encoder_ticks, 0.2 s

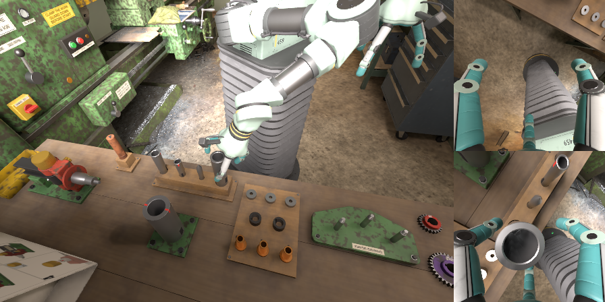R joints 104 -12 116 121 58 52 -62, 287 -477 125, -31 -26 -91, -67 74 2, 98, tips 0 -57 147, 49 29 146, -49 28 147. L joints 115 3 -88 82 -106 120 -50, 450 -60 358, 0 0 -100, 0 -100 0, 142, tips 0 82 147, 71 -41 147, -71 -41 147. Torso joints 391. Base. Camera 647 -686 641, -56 36 -75, 61 78 -8
3229,1913,3372,3430,2712,2634,1347,98,0,-57,147,49,29,146,-49,28,147,3358,2085,1050,2979,838,3408,1478,142,0,82,147,71,-41,147,-71,-41,147,391,0,0,2048

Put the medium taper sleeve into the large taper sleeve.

3272,1922,3342,3434,2657,2683,1378,98,0,-58,147,50,28,147,-50,29,146,3358,2085,1050,2979,838,3408,1479,142,0,82,147,71,-41,147,-71,-41,147,391,0,0,2048
